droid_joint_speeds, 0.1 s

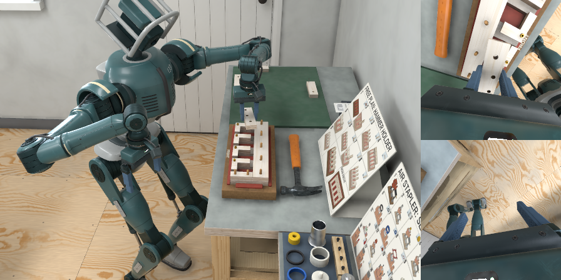R joints 106 78 -83 121 -75 108 -134, 344 -338 1042, 0 0 -100, 0 -100 0, 110. L joints 95 45 -78 115 99 -103 21, 397 167 1012, 1 1 -100, -77 -64 -1, 37. Torso joints 352. Base. Camera 1142 -1074 1899, -49 66 -56, 81 58 -3

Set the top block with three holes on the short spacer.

[0.03, -0.02, 0.02, -0.03, 0.03, 0.04, 0.01, 0.00, 0.11, -0.62, -0.15, -0.60, -0.03, 0.07, 1.16, 0.75, -0.017, 0.000, 0.000, 0.00]
